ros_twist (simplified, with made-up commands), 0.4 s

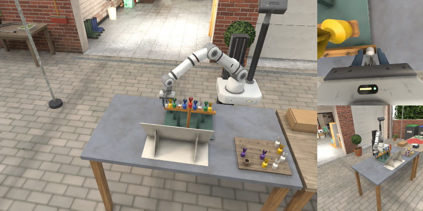R 388 -562 82, 0 0 -100, -5 -100 0, 42. Base. Camera 1704 -461 1126, -78 -10 -62, -12 99 -1

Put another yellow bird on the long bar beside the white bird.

twist: {linear: {x: 0.003, y: 0.002, z: 0.149}, angular: {x: 0.00, y: 0.00, z: 0.00}}
gripper: {position: 0.042}
cmd_vel: {linear: {x: 0.000, y: 0.000}, angular: {z: 0.000}}
